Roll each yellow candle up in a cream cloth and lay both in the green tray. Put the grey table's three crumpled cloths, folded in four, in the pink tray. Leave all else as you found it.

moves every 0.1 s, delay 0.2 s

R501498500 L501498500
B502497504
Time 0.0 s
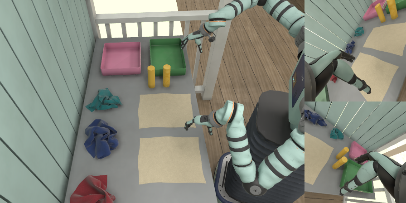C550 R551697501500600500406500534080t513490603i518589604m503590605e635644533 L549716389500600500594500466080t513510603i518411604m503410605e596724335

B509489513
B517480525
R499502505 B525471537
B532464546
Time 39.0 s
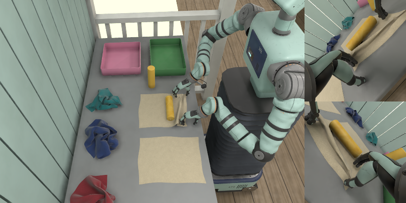C550 R541765481499600500401499487050t513508605i518571605m504571606e585717556 L548767434498600500600502491044t512489604i517432606m503432605e617733373

R501504500 Lm500499501
R501502500 Lt502497501
hold
R501501500
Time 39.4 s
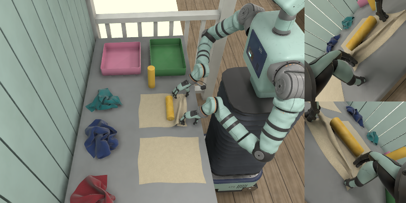C550 R541767481499600500401499487050t513508605i518571605m504571605e585717556 L548767434498600500600502491044t513489604i517432606m504432605e617733373

Rt500499500 Lt501498500
Rm499499500
Rt500502500i500497500m500497500 Lt501496500i500503500m499503500
Rt500508500i500491500m500492500 L501500500t500491500i500509500m499509500
Rt500512500i500487500m500488500 L502500500t500488500i500512500m500513500
Ri500488500m500488500 L503500500t500487499i500513499m500513499
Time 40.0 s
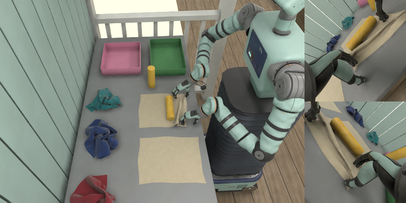C550 R541767481499600500401499487049t512508604i518570605m503571605e585717556 L548767434498600500600502491043t513489605i517433606m504433606e617733373

Rt501511500i500489500m500488500 L503501500t500492499i500507499m500506499e501499497
Rt501511500i500496500m500494500 L503501500t500493499i500504500m500504500e501499497
Rt501510500i500496500m500494500 L504500500m500502500e503500498
R500502500500500500500t502515496i499490497m500494498 L504500499t500495500
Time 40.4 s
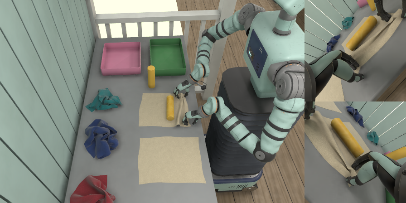C550 R541767481499600500401499487024t512518605i518555605m503556606e585717556 L549767434498600500600502491019t512479605i517447605m503447605e618733372

Rt504530487i499479492m500488495 L504500499t501497499i500503499m500502499
Rt505534483i499477490m501487494 L504500500t501492498i500507498m500504499
Rt502520490i498486494m501492497 L504500500t500500501i501500500m500500501
Rt502516493i498488495m500494498 L505499500t500501501m500499501
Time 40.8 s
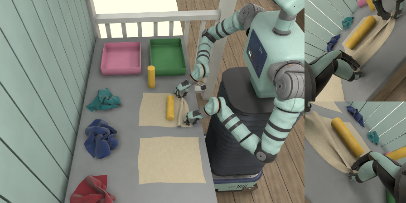C550 R541767481500600500401499487000t514534602i519545603m503548603e585717556 L551767434498600500600502491010t513473604i517450605m503449605e619733372

Rt501512495i497491496m499495499 L505499500t500503501i500496501m500498501
Rt500507498i496495499m500496500 L504500500t500504501m500498500
R501500501t501504499i498496499m500497500 L503500500
Rt502502500i500497499m500498500
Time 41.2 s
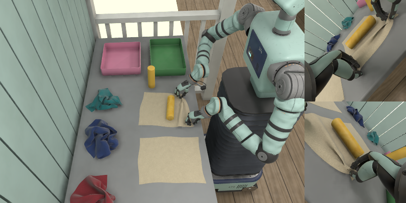C550 R541767481499600500401499487000t512534602i518544603m503546603e585717556 L552767434498600500600502491009t513471604i518449605m503449605e620733371

Rt501501501i500498500 L502500500t499504501
Rt501500501i500499501m500500501
Rt501499500 Lt499505501m500501500
Rt501499500m500499501
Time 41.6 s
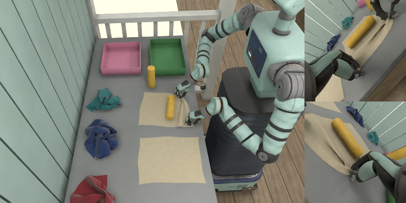C550 R541767481499600500401499487000t512532603i518544604m503545604e585717556 L553767434498600500600502491010t513471604i518448605m503448605e621733371

hold
Lt499505501
hold
Rt500500501i500501500 Lt499506501
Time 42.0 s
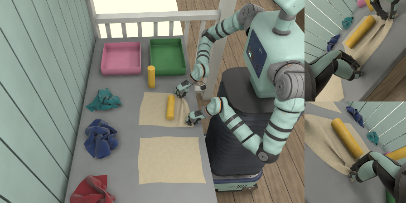C550 R541767481499600500401499487001t512530604i518543605m503545605e585717556 L553767434498600500600502491010t513472604i518448605m503449605e621733371

Lt500500501i500503500m500503500
Lt500496499i500503499m500501499
Ri500499500 Lt502483494i499511496m500505498
Lt504471486i499518492m501509496
Rm500499500 Lt504472485i499518492m501510496
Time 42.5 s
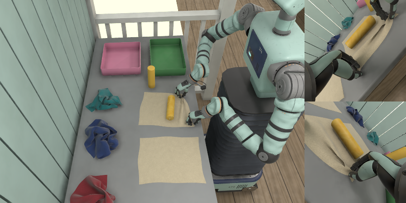C550 R541767481499600500401499487001t512531604i518544605m503545605e585717556 L553767434498600500600502491002t513467603i517453604m503451604e621733371

Lt503480489i499515493
Lt504484491i499514493m500504498
Lt503487494i498512495m500504499
Lt501507503i500498501m499496502
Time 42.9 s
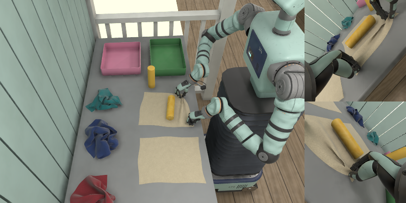C550 R541767481499600500401499487001t512531604i518544605m503544605e585717556 L553767434498600500600502491000t512458600i518456604m504456603e621733371

Lt501510504i503498501m500497502
Li503499501m500497502
Lm500499501
Li501499501
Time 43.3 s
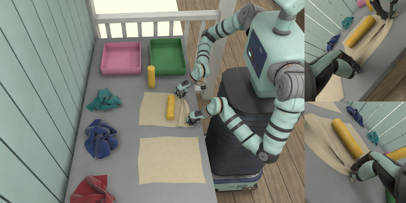C550 R541767481499600500401499487001t512531604i518544605m503544605e585717556 L553767434498600500600502491000t512465603i517453605m504454604e621733371

Lt500503501
Li500498501
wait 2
L500497500500500499500t501503500
L500495500i500498500
L499493500t500501500
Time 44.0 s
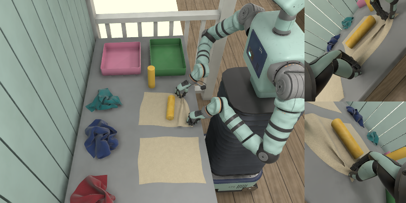C550 R541767481499600500401499487001t512531604i518544605m503544605e585717556 L553766433498600500600502491003t512469605i518453606m504453605e621733372

L499492500t500499500i499501499
hold
hold
hold
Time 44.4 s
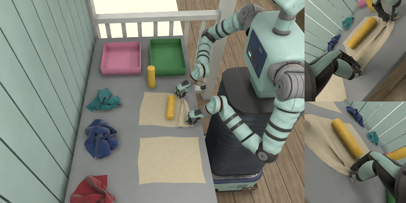C550 R541767481499600500401499487001t512531604i518544605m503544605e585717556 L552764433498600500600502491003t513469604i518453605m504453605e620733372

L499498501t500506500i500494500m500493500
L498498501t500511500i500488500m500488500
L496499501t500516500i500484500m500484500
L494499501t500518500i500482500m500483500
L493498501t500514500i500486500m500486500
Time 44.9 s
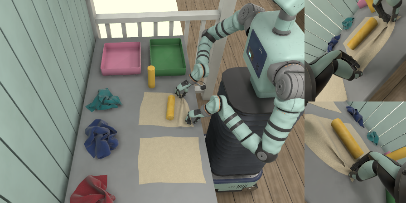C550 R541767481499600500401499487001t512531604i518544605m503544605e585717556 L552764434498600500600502491018t513476605i517445605m504445605e619733373

L493498501t500509500
L493498501
L493498501
L493498501e491498501
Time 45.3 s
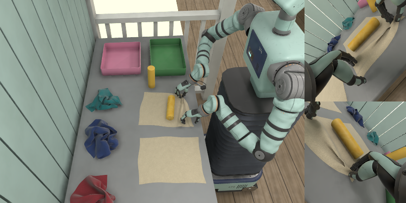C550 R541767481499600500401499487001t512531604i518544605m503544605e585717556 L548764434499600500600501491050t513492605i518429605m504429605e617733374

L493498501
L493498501
L493498501
L495498501
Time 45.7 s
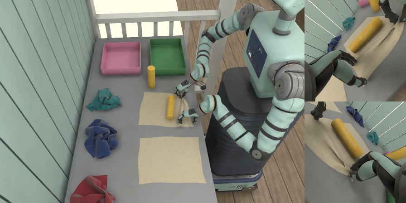C550 R541767481499600500401499487001t512531604i518544605m503544605e585717556 L545764434499600500600501491052t513493605i518428605m503428605e613733374

L497499500
L499499500
hold
hold
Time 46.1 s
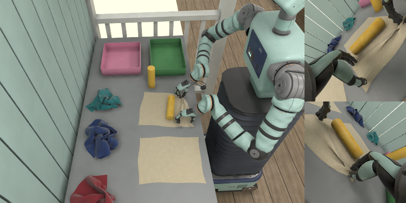C550 R541767481499600500401499487001t512531604i518544605m503544605e585717556 L542764435499600500600501491052t513493605i518428605m504428605e612732375

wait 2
L500500500
L500501500
L501502500
L501503500
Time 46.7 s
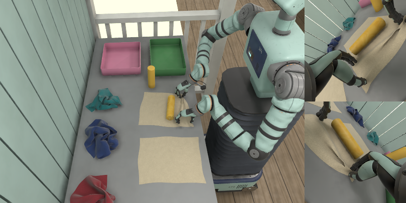C550 R541767481499600500401499487001t512531604i518544605m503544605e585717556 L542764435498600500600502491052t513493605i518428605m504428605e612732375

L501504500
L501504500
L501503500
hold
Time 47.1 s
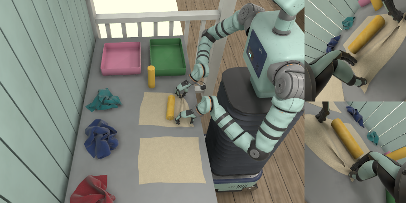C550 R541767481499600500401499487001t512531604i518544605m503544605e585717556 L542766434498600500600502491052t513493605i518428605m503428605e612732374

L501501500
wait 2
L500501500500500500500t500494500i500506500m500506500
Lt500489500i500512500m500511500
Lt500488500i500512500m500512500
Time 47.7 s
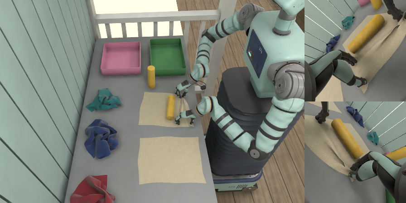C550 R541767481499600500401499487001t512531604i518544605m503544605e585717556 L542767434499600500600501491052t513493605i518428605m503428605e612732374

Lt500488500i500512500m500512500
Lt500489500i500510500m500511500
Lt500489500i500505500m500505500
L501501500t501496500i500501500m500501500
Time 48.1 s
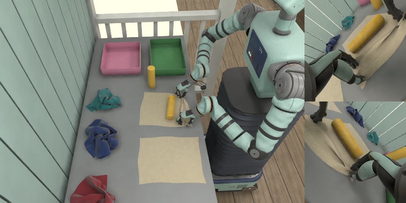C550 R541767481499600500401499487001t512531604i518544605m503544605e585717556 L542767435499600500600501491025t512483605i517445605m504445605e612732374

Lt502483495i500511497m500506498
Lt504470487i499521491m500512495
Lt505466482i499524488m500514494
Lt503479489i500516493m500509497
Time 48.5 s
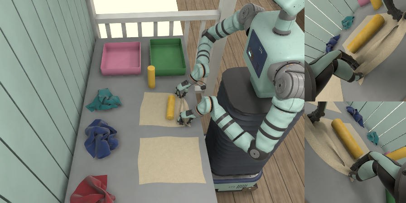C550 R541767481499600500401499487001t512531604i518544605m503544605e585717556 L542767435499600500600501491007t513471603i517452604m503449604e612732374

Lt503483492i501514494m501503499
Lt502487495i500512496m501501501
Lt501492497i499509497
Lt500495499i498506499m500501501
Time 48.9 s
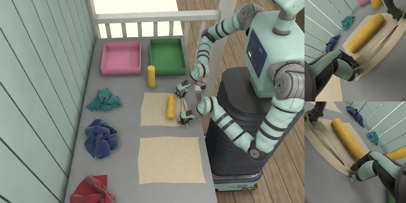C550 R541767481499600500401499487001t512531604i518544605m503544605e585717556 L542767435499600500600501491000t513466601i519456604m504457602e612732374

Lt501498500i499505499m500500501
Lt500499500i500503499
Lt500500501i500502500
Lt500501501i500501500m500500501
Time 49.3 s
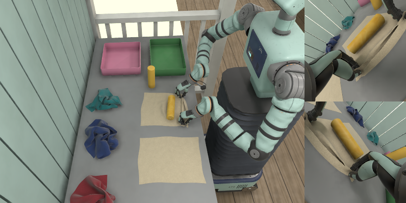C550 R541767481499600500401499487001t512531604i518544605m503544605e585717556 L542767435499600500600501491000t513468603i517457604m504456604e612732374

Lt500501501
hold
Lt500501500
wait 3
Lt500501501i500500501
hold
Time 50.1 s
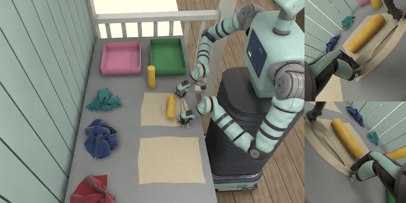C550 R541767481499600500401499487001t512531604i518544605m503544605e585717556 L542767435499600500600501491000t512469603i517457605m504457605e612732374

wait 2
Lm500501500
hold
R501500500 L500499500i500501499
R501498500 L500497500i500501500
R501495500 L500493500
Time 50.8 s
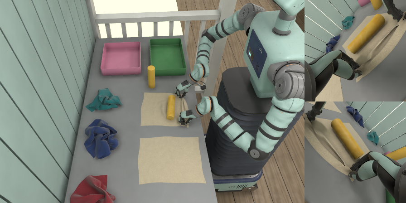C550 R541767481499600500401499487001t512531604i518544605m503544605e585717556 L542767435499600500600501491000t512469604i517457606m504457605e612732374

R501491500t501501500i500499500 L501490500
R501489500500500499500 L500488500500500499500t501499500
R500489500 L499488500
R499489500m500499500 L498488500
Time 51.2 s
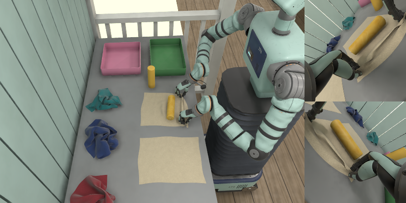C550 R541764481500600500401500487001t512530605i518544605m503544605e585717557 L542764435499600500600501491000t512470604i517457606m504457605e612733375

R499490500501500499500 L498488500499500499500t500499500i500501500e492499503
R498489500501501497500 L496488500499500497500
R496488500500501496500i500498499 L494488500500500496500
R494488499500501496500 L492488500500500496500m500501500
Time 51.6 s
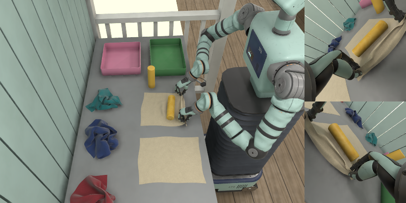C550 R540760481502600501401502487001t513530605i518544606m503543605e583716556 L541759435501600499600499491000t513470605i517457606m504457605e609732377

R493489500501502496500 L491488500499500495500
R492491500501502496500i500499500 L490490501499500495500
R491492500501501495500 L489492501499500495500i500502499
R490493500501501494500 L488494500499500494500
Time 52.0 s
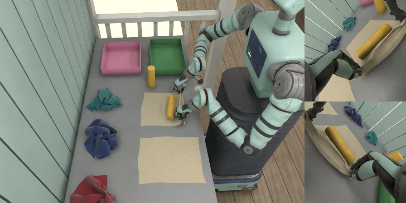C550 R537756481508600501401508490000t513530605i518543605m503543605e579714554 L537754435509600499599491491000t513470605i517458606m504458605e603732381

R488495500500502494500 L486495500500500494500
R487496500500502493500 L484495501500500494500i500501500
R485495500501501493500e485490494 L484495500499500494500
R485496500501501493500e486490494 L483496500499500493500
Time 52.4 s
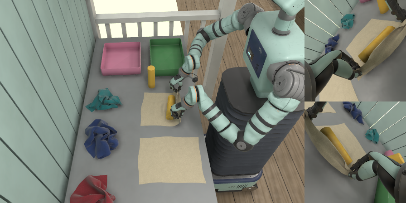C550 R533754481516599501402516492000t513530605i518543606m503543605e576713552 L532753435517599499598483491000t513470605i518458605m504458605e598731385

R485497500500501493500 L483498501499500493500
R485498501500502493500 L484499501499500494500e478487505
R485500501500502493500 L484499501500500494500e476484499
R485500501500501493500 L483500500500499493500e476483500
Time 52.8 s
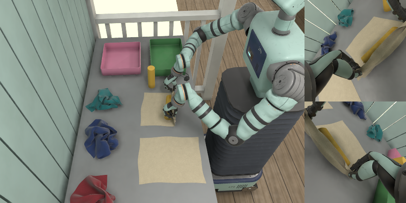C550 R525753481529596502404529494000t513530605i518543606m503543605e569708548 L523752435529596497595471492000t513470605i518458605m504458605e586725390

R485500501500501493500 L483501500499499493500e478484505
R486501501501501493500 L484502501499500493500e480484506
R487502501501501493500 L485502502500501494500e479481504
R488502501500501494500 L486502501500500494500e481481504
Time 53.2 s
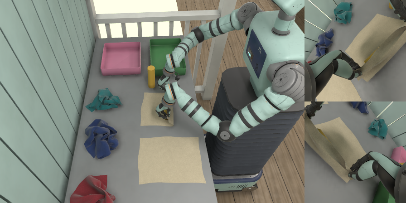C550 R518753482540592502409540496000t513530605i518543606m503543605e564705543 L516753435540592496591460493000t513470605i518458605m504458605e576718392

R489502501500501495500 L488502500500500495500e484484508
R490502500500501495500 L490503501499500495500e487487510
R491503501500500495500 L491503501499500496500
R492503501500500496500 L491504501500500496500
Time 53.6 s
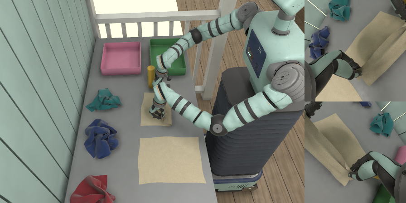C550 R513755482549587501413549498000t513530605i518543606m503543605e561703538 L509754436549587496587451493000t513470605i518458605m504458605e569711395

R493504501500500496500 L491504501500500496500
R495504500500500496500 L494504501500500496500
R497502500501500497500 L497503500500500497500
R499501500 L499501500
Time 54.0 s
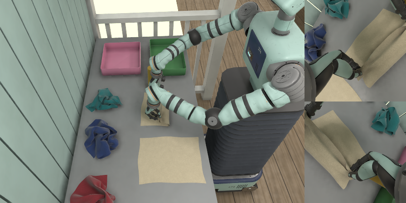C550 R509757483556583501417556498000t513530605i518543605m503543605e559702533 L505757436555583495583445493000t513470605i518458605m504458605e564705400

R501499500500500500500
R501498500
hold
hold
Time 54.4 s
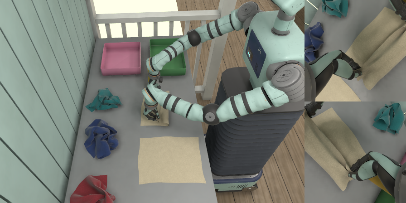C550 R508758483558582502418558498000t513530605i518543605m503543605e558702532 L504758437557582495582443493000t513470605i518458605m504458605e564704401

R500499500 L500499499
R499501500 L499501499
R497502500 L499502500
R496503500 L498503500
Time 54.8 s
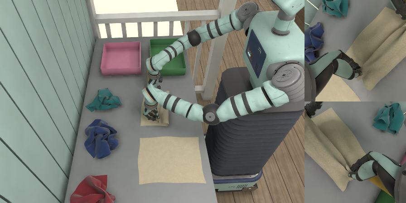C550 R508759483558582502418558498000t513530605i518543605m503543605e558702531 L504758436557582495582443493000t513470605i518458605m504458605e563704401

R496503500 L497503500
R497503500 L498503500
R496503500 L498503500
R496503500 L498503500
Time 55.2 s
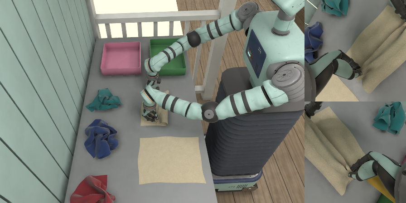C550 R506761483558581502419558498000t513530605i518543605m503543605e557702529 L502761436557582495582443493000t513470605i518458605m504458605e562702403

R497503500 L499502500
R499501500 L499500500
R500499500
hold
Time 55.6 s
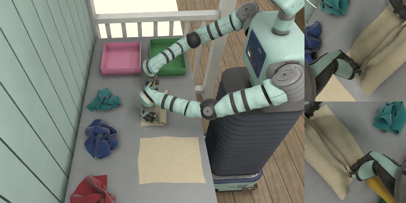C550 R504763483558582502419558498000t513530605i518543605m503543605e557701527 L501762437557582495582443493000t513470605i518458605m504458605e561700405

hold
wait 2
L503498499
hold
hold
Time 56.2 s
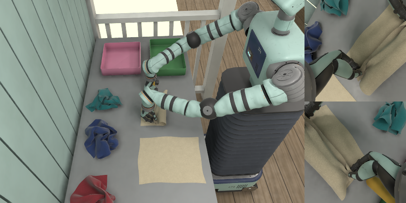C550 R504763483558582502418558498000t513530605i518543605m503543605e557701527 L501762437557582495582443493000t513470605i518458605m504458605e561700406

hold
R501497500i499500500m500501500 L502497500i500499500m499499501
R501496500t500496500i500507501m500507501 L502496500t500504500i500493501m499492501
Rt500491500i500514501m500514501 L502496499t500509500i500485501m500486501
R502497499t500489500i500515500m500515500 Lt500510499i500482500m500486499
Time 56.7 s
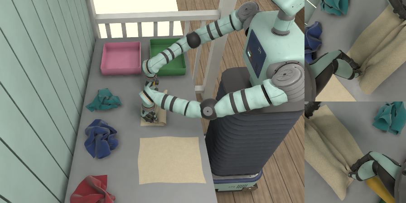C550 R503762483558582502418558498001t513530605i518543606m503543605e557701527 L501762437557582495582443493000t513470605i518458605m504458605e561701405

Lt500508500m500489500
Ri500505499 Lm500494500
hold
hold
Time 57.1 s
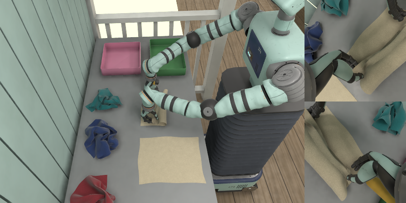C550 R504762483558582502418558498025t513520605i518558606m503558605e557701527 L501762436557582495582443493023t512479604i518443606m503443605e561701405

hold
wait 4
R498497500500500501500 L499497500
R496495500500500502500 L496495501500500502500
R495492500500500503500 L495492501500500503500
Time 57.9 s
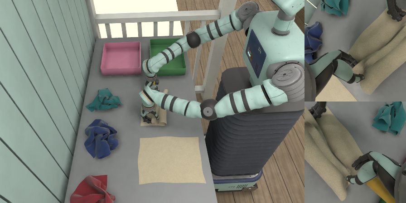C550 R504762483558582502418558498028t513519605i518559605m503560605e557701527 L501762436557582495582443493028t512481605i518440605m503440606e561701405

R494490500500500504500 L495489500500500504500
R496488498500500504500 L496487499501500504500
R499486497500500505500 L499487497501500504500
R502482496500500508500 L502484495501500507500
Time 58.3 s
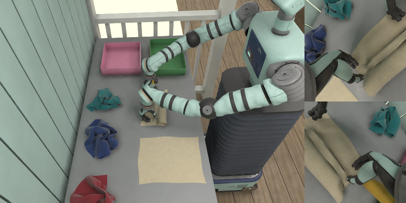C550 R501759483554584502416554498028t513519605i518559605m503560605e556700527 L498759437553584495584446493028t512481605i518440605m503440606e561699405

R505479495500500511500 L505481493501500510500
R509477493500500513500 L511479491501500512500
R513477492500500515500 L516478489501500514500
R516483492500500515500 L519481489501500513500
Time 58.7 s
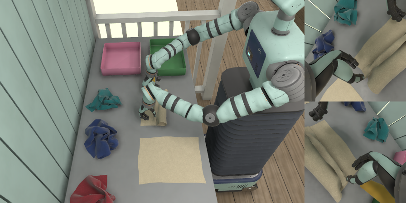C550 R501751481541591502409541498028t513519605i518559605m503560605e558700535 L498752435542591496591458492028t512481605i518440605m503440606e566707394

R517490491500500514500 L521487489501501511500
R518495491500501514500 L524492490502502509500
R519497491500501515500 L526495490502503508500
R521497490500501515500 L530496489501504507500
